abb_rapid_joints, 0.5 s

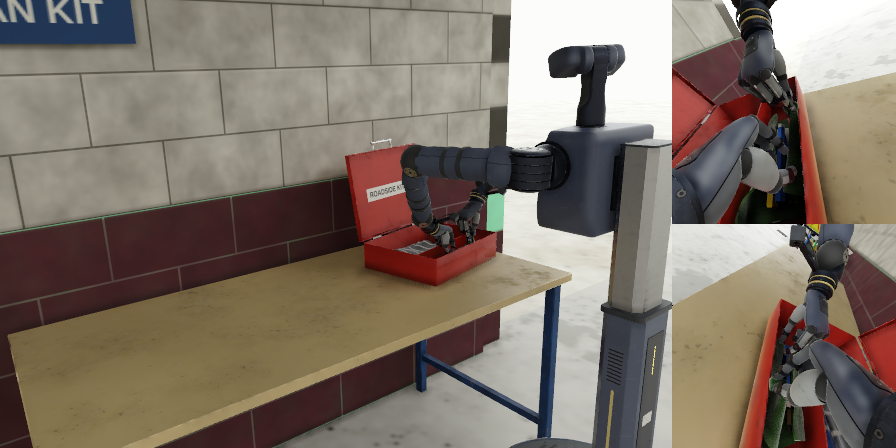R joints 65 34 -76 74 104 -64 -55, 553 -106 114, -10 1 -99, 6 100 1, 0, tips 15 41 125, 22 55 126, 7 45 63, -10 43 56, -22 42 51. L joints 93 17 -140 78 31 19 79, 549 -4 81, -13 -29 -95, -47 86 -20, 10, tips 15 -29 124, 15 -64 125, 7 -43 74, -10 -40 66, -22 -39 59. Torso joints 782. Base. Camera -775 1375 697, 80 -54 -25, -56 -82 -4
T_ROB_R: MoveAbsJ [64.8,33.8,-76.0,74.3,104.1,-64.3,-55.1], vmax, fine, tool0;
T_ROB_R: g_MoveTo 0.0;
T_ROB_R: Set_thumb [15.1,40.7,124.9];
T_ROB_R: Set_index [22.0,55.1,126.3];
T_ROB_R: Set_middle [6.5,44.8,63.0];
T_ROB_R: Set_ring [-10.1,42.6,55.7];
T_ROB_R: Set_little [-21.9,41.9,50.9];
T_ROB_L: MoveAbsJ [93.1,16.5,-140.2,77.8,30.6,19.3,78.9], vmax, fine, tool0;
T_ROB_L: g_MoveTo 9.6;
T_ROB_L: Set_thumb [15.0,-29.1,124.4];
T_ROB_L: Set_index [15.1,-64.2,125.1];
T_ROB_L: Set_middle [6.5,-43.3,74.0];
T_ROB_L: Set_ring [-9.8,-40.0,65.6];
T_ROB_L: Set_little [-21.5,-38.7,59.3];
Set_torso [782.4];
Set_base [0.0,0.0,0.0];

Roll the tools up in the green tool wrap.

T_ROB_R: MoveAbsJ [64.8,33.9,-76.1,74.4,104.1,-64.3,-55.1], vmax, fine, tool0;
T_ROB_R: g_MoveTo 0.5;
T_ROB_R: Set_thumb [16.6,60.1,117.3];
T_ROB_R: Set_index [19.6,36.3,118.5];
T_ROB_R: Set_middle [6.5,44.9,63.0];
T_ROB_R: Set_ring [-10.1,42.7,55.4];
T_ROB_R: Set_little [-21.5,41.7,51.2];
T_ROB_L: MoveAbsJ [93.2,17.1,-139.8,75.6,25.9,22.3,83.7], vmax, fine, tool0;
T_ROB_L: g_MoveTo 9.7;
T_ROB_L: Set_thumb [15.2,-29.2,124.4];
T_ROB_L: Set_index [14.7,-64.0,125.2];
T_ROB_L: Set_middle [5.7,-43.6,73.9];
T_ROB_L: Set_ring [-9.9,-39.8,65.6];
T_ROB_L: Set_little [-21.3,-38.7,59.4];
